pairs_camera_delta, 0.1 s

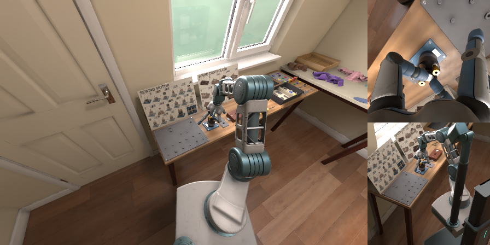R 211 -32 907, -1 59 81, -46 -72 52, 10, tips 0 -14 125, 115 0 146, 0 16 127, -112 0 148. Base. Head -1 50. Camera 1498, 0 -64 -77

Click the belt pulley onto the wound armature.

position x=+0 y=+5 z=+5 rotation rx=-0.3 ry=+0.0 rz=+0.0 grip=-10 thumb thumb_x=+0 thumb_y=+2 thumb_z=+1 index index_x=+2 index_y=+0 index_z=-2 middle middle_x=+0 middle_y=-5 middle_z=-3 ring ring_x=+0 ring_y=+0 ring_z=+0 | base forward=+0 left=+0 turn_left=+0.0
